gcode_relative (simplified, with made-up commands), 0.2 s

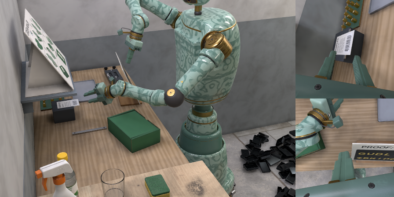R 430 -27 290, 35 5 -94, 16 -99 1, 0. L 655 -5 121, 77 -52 -37, -43 0 -90, 36. Base. Camera 783 1590 917, -24 -86 -46, -96 28 -2

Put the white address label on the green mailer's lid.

T2 G91 G1 X15.8 Y-17.5 Z-21.9 A-1.0 B-5.8 C-1.8 S36.0
